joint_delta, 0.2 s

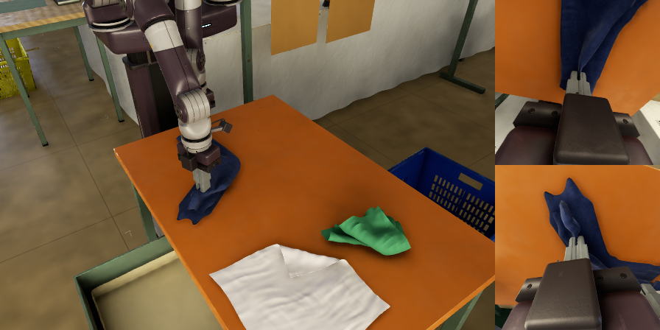R joints -1 68 18 54 0 39 68, 570 -180 846, 0 0 -100, -92 -38 0, 3. L joints -43 52 24 90 -2 15 48, 347 -74 850, 0 1 -100, 6 -100 -1, 4. Torso joints 800. Base. Camera 1256 -466 1481, -67 41 -62, 54 84 -3

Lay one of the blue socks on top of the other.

R525511517506504463476497 L465549497456513494523496 B500500500
